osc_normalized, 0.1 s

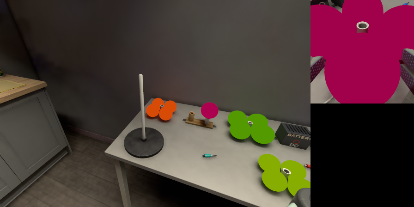R 710 -745 77, 60 -60 -53, -71 -71 0, 120. Base. Head 21 30. Camera 241 32 582, 81 31 -50, 36 -93 0

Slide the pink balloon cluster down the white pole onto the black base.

[0.002, -0.002, -0.032, 0.000, 0.000, 0.000, -1.00, 0.000, 0.000, 0.000, 0.000, 0.000]
